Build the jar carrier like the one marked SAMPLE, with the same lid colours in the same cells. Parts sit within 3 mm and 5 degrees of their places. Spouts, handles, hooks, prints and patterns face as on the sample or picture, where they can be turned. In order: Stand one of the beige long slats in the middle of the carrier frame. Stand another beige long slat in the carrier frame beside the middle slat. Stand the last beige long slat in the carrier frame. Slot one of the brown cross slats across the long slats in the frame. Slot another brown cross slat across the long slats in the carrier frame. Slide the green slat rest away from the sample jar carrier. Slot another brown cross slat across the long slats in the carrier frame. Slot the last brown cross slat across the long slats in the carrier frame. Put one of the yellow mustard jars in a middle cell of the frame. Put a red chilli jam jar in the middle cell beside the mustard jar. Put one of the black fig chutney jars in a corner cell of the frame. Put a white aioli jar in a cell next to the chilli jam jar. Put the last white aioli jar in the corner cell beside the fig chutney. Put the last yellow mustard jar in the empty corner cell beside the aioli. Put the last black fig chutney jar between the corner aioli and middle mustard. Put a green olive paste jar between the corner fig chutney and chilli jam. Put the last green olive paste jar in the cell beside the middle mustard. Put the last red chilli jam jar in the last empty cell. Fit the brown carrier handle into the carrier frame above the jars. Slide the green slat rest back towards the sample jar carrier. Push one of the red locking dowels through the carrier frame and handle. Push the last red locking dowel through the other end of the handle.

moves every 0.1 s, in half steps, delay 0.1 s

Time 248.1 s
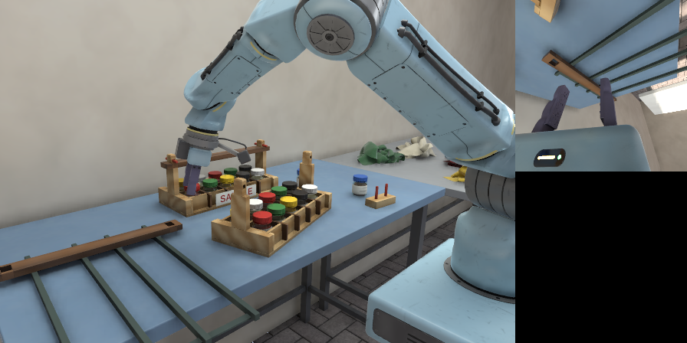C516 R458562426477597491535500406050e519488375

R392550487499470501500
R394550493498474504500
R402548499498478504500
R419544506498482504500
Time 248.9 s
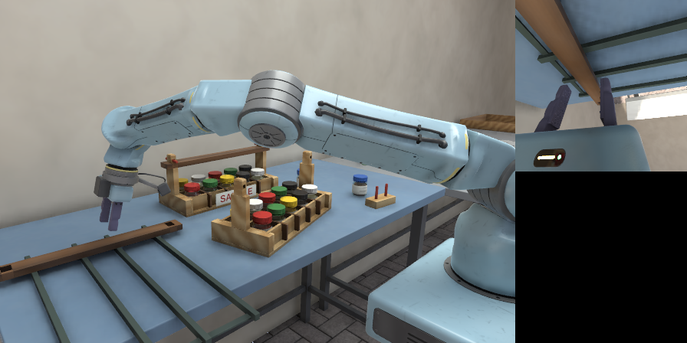C516 R422579425479596484563500422047e504518397

R491506508
hold
hold
R496516496500498500500
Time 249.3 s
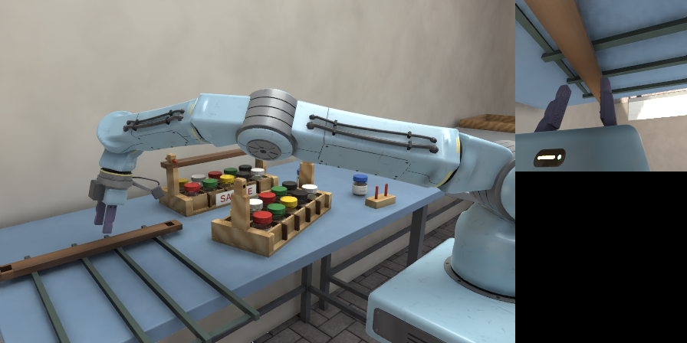C516 R419581427479596483563500422047e503523403

R492530491
R489538491
R492532494
R495530494
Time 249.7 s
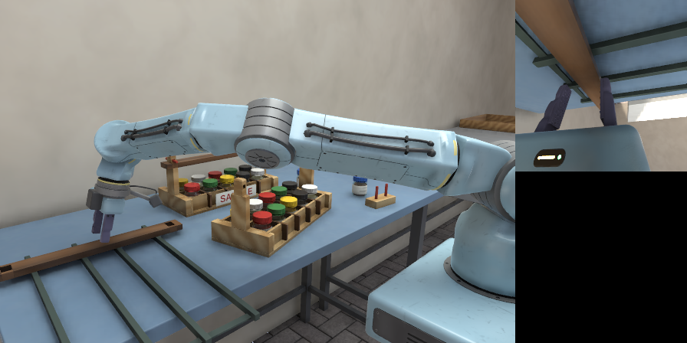C516 R417587426479596483564500423047e502529404

R493524495
R494518500
R494510505
hold
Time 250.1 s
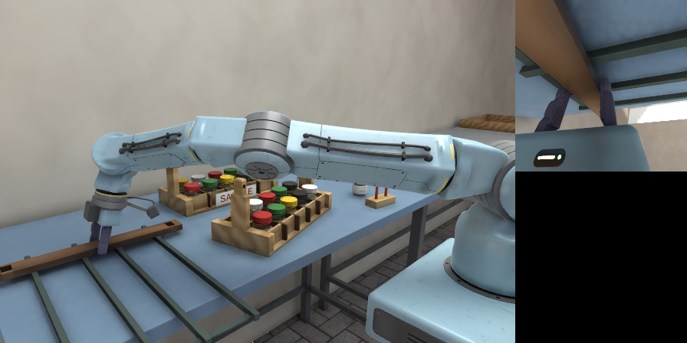C516 R416592425479596483564500423047e502532405

R499502501
hold
hold
R500500500500500500460
R500500500500500500460
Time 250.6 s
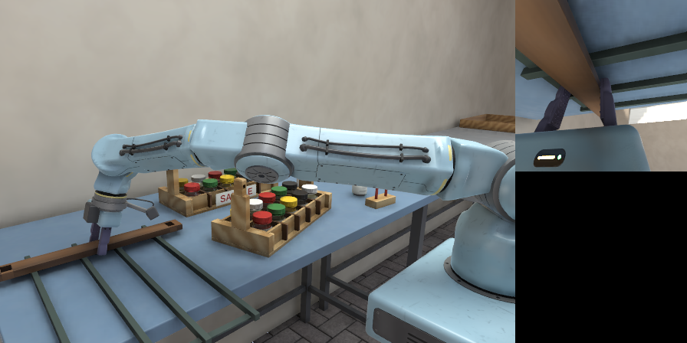C516 R415592426479596483564500423047e502534406

R500500500500500500460
R500500500500500500462
R500496500
R500482500
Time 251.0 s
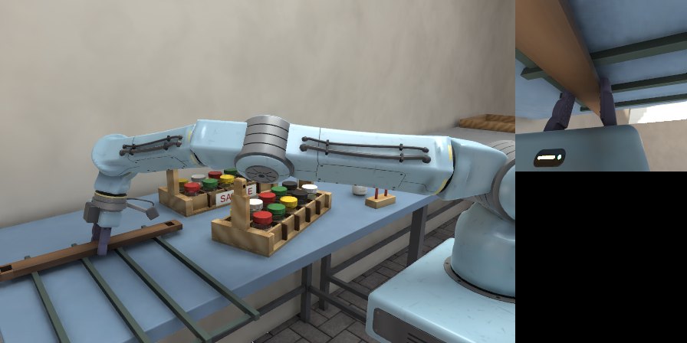C516 R415592426479596483564500423037e502534406

R504464502
R522458510500498500500
R542460519500496500500
R554460524500494500500e512430457
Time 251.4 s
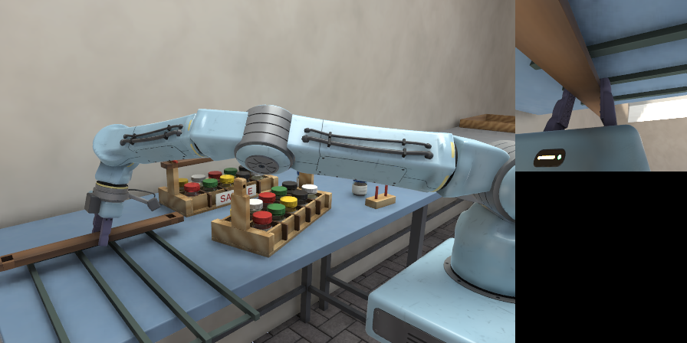C516 R417586427479596483564500423037e503527404

R568456530501494499500
R580452535501494499500
R591448541501492499500
R597450545501490499500
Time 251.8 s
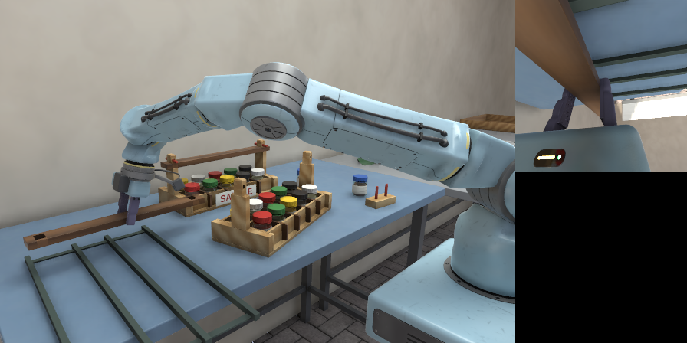C516 R435576434480596482568501426037e508506394

R600452545501490499500
R604452546501490499500
R605454548500490500500
R605456548499492499500e534446507
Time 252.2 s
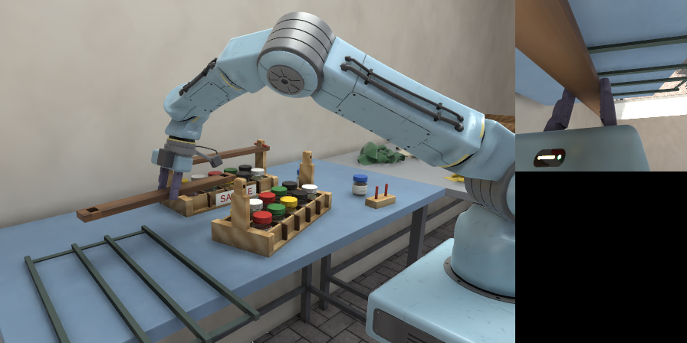C516 R454567443481596482572501431037e514494393

R602458548500492497500
R602460548501490499500
R605462548501490499500
R607464549501490499500
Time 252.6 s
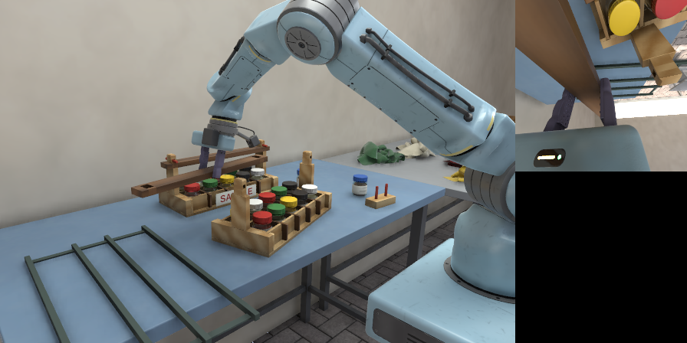C516 R479557454482596480577501437037e524479397

R607468549500490497500e531466526
R604474549499492499500e525474528
R601486546500492500500
R590498540500492500500
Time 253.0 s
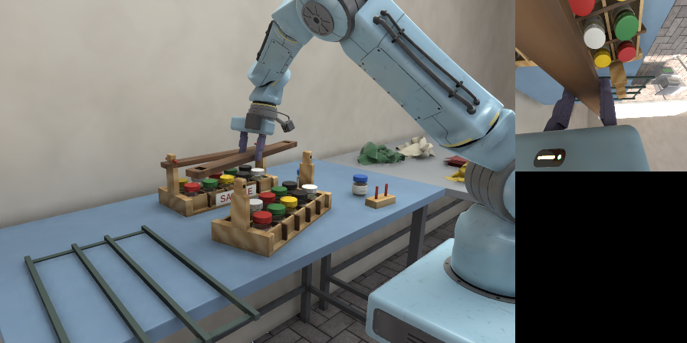C516 R503550465484596479582501442037e530473403

R561512529501494499500
R535522517
R514516506500498500500
R504506502
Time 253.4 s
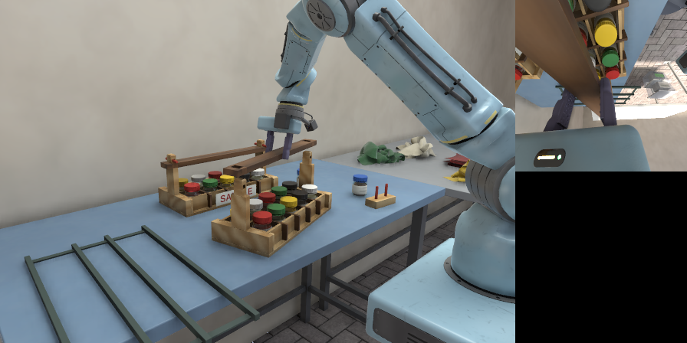C516 R514553470485597479584501445037e531473407

hold
hold
R497506500
R496512498
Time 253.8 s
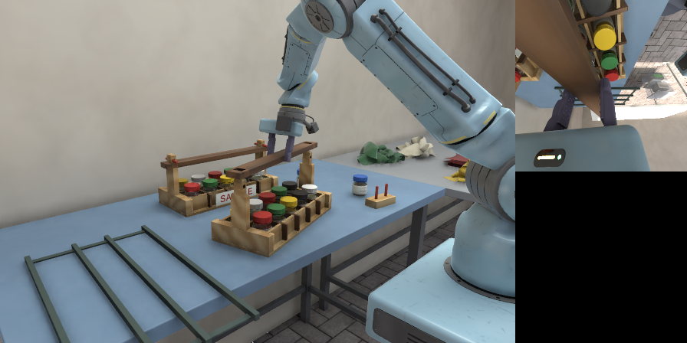C516 R515554470485597479584501446037e530473407

R497516497500502503500
R499516499
R500518500
R500522500
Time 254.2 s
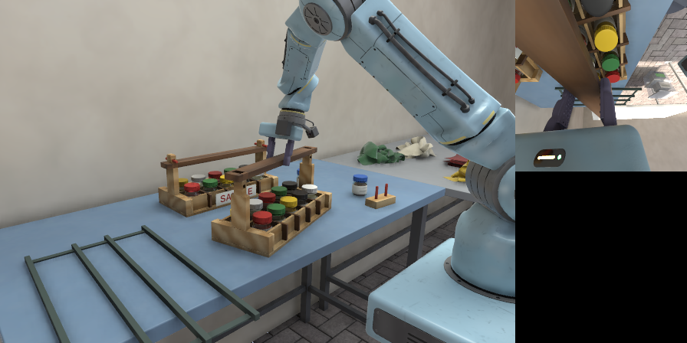C516 R514557470483596478583502445037e529474408

R500524500
R499524499
R499530499
R499534499e479526500
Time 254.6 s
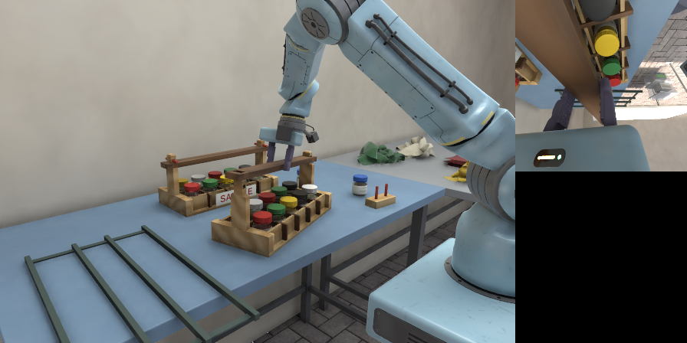C516 R514560470483596479583503445038e528476409

R496528498e482522500
R497516500e491510502
R497508500e498504504
Re500502503
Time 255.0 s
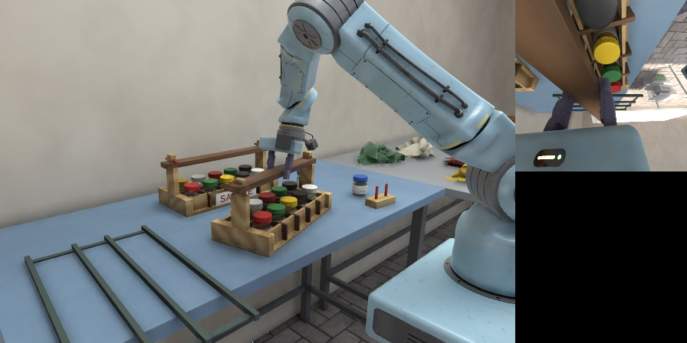C516 R514565470484596479584502445037e525479409

hold
R499500501500500500500
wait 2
R499502501
R497504500499500501510
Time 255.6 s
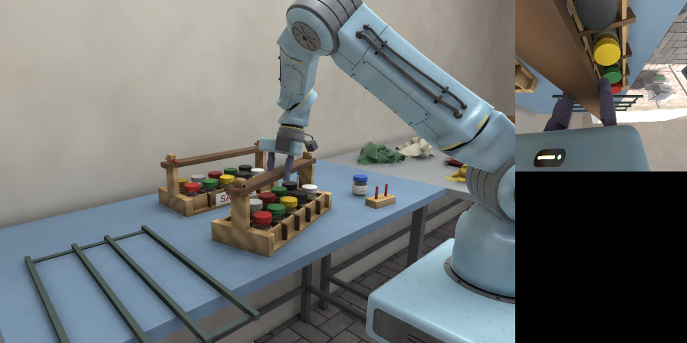C516 R514566470484597479584502445037e525480409

R497502500499500501508
R499498501
R500498500
R501494499
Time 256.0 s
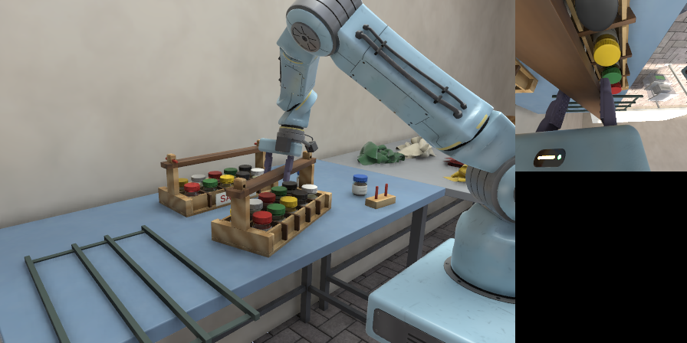C516 R514566470484596479584502445045e525480409

R506478503
R507460505
R499448499503496500500
R487446482503490500497
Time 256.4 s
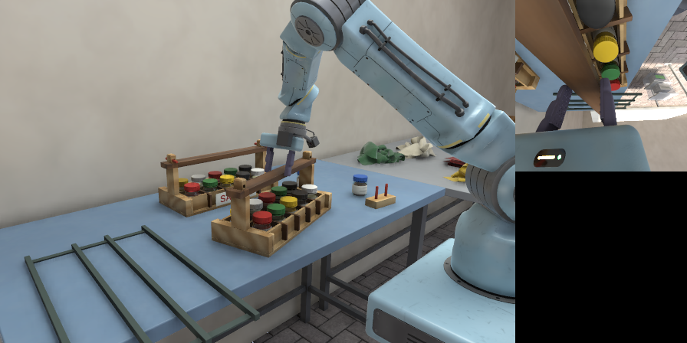C516 R515562471484596479584502445045e527477409

R464454451507478502500
R443464425510466502492
R428476406513458502500e506488408
R426488403513456502494e502498409
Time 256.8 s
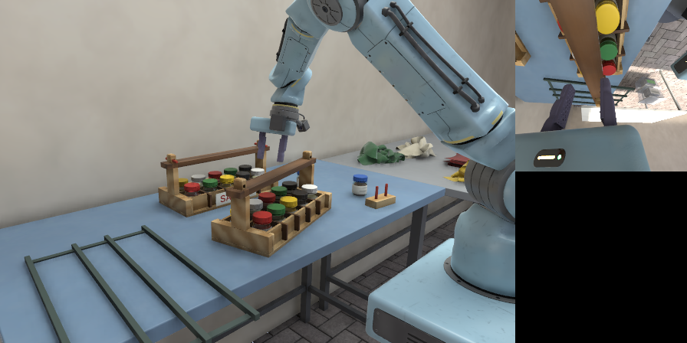C516 R506551458487597482593506463037e532470392

R424498401514456501500e503504417
R426504403511456501495e502510425
R427508404510456499500e498516432
R426512403510454499495
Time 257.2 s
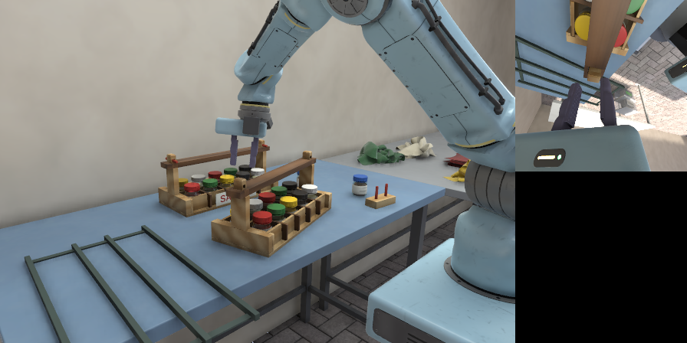C516 R490550437491599488600509497027e532472375

R426516400510454499500
R428522403510456499500
R427526404510456499500
R428532406509456498500
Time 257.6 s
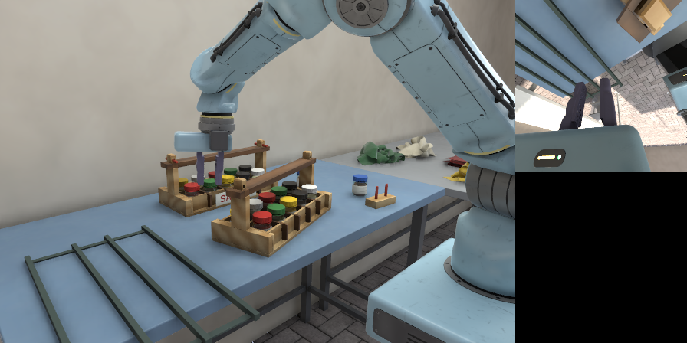C516 R474554415495600493595506532022e530478363

R431542409507458496500e475552458
R439550420507462496500e472558463
R456562443504474499500e473552473
R476574468501484499500e475548482
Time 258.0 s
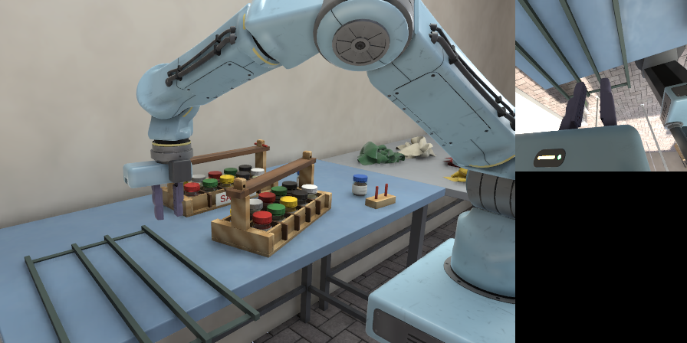C516 R461562398499600499582501557022e526487356

R492580488
R497584497
R501568501
R501548501
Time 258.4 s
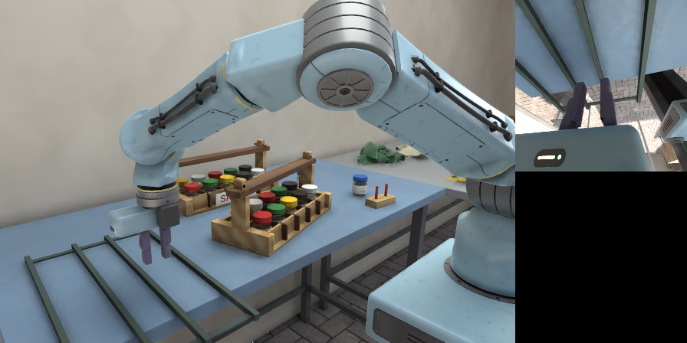C516 R458582393500600499578500563022e520499353

R500524500
hold
hold
hold
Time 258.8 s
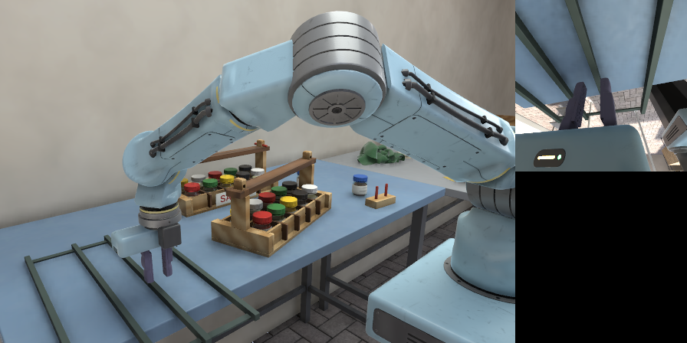C516 R458586393500600499578501563022e519501353

R504514496
R506526492500498500500
R505530493
R503526497
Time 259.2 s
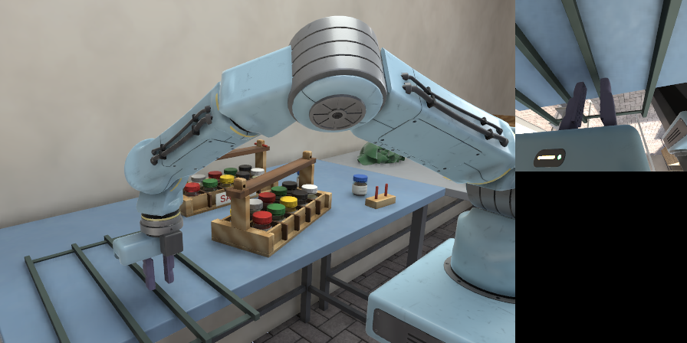C516 R458590392500600499577501563022e519502352

R500520500
R499516499
R494512497
R493508495
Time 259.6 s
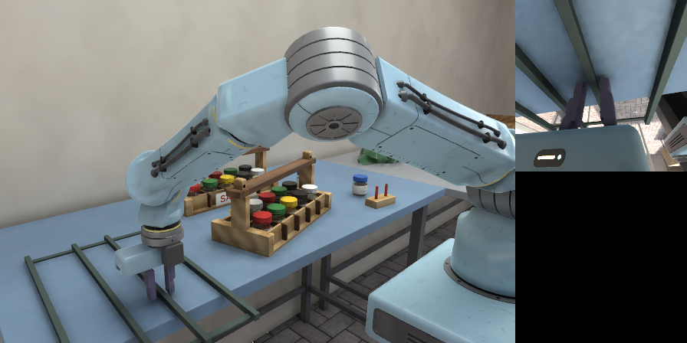C516 R458595392500600499577500563022e517505352

R496504496
hold
R500500500500500500478
hold
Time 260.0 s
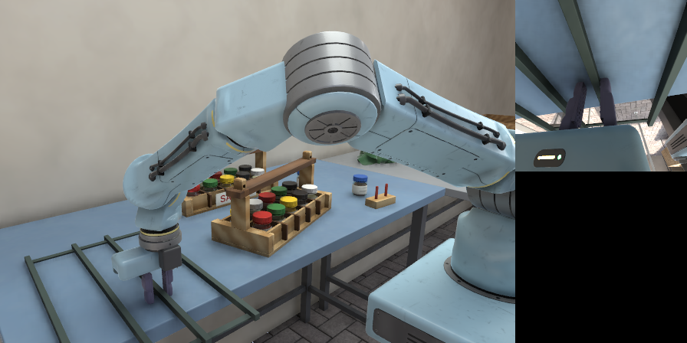C516 R458595391500600499577501563022e517506352

hold
hold
hold
hold
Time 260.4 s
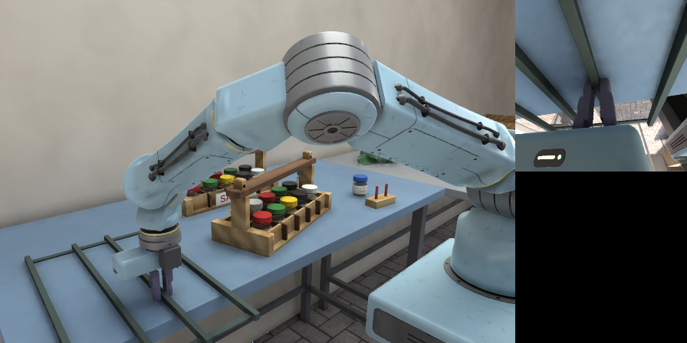C516 R458595391500600499577500563009e517506352

hold
R496500504
R489500512
R482500525
R473500535
R464500543
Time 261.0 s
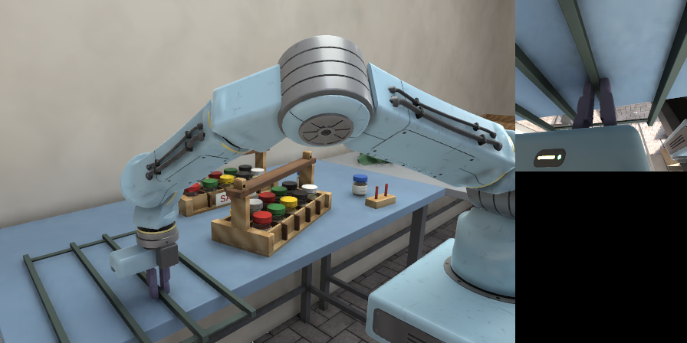C516 R455595394500600499577500563010e516507355

R459500550
R459500553500500500500
R459500553
R456502553
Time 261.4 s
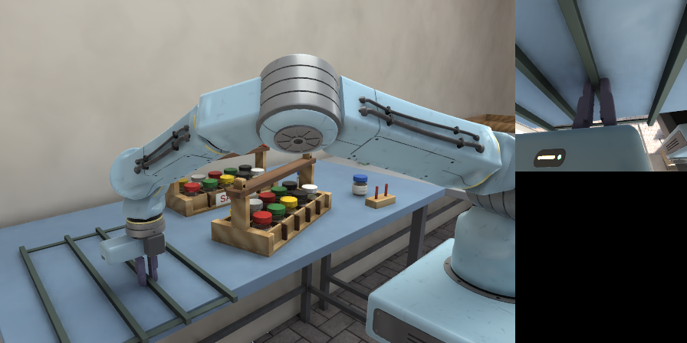C516 R447595404501600499577500564010e510512365

R459502550
R465502545
R474502534
R485502519
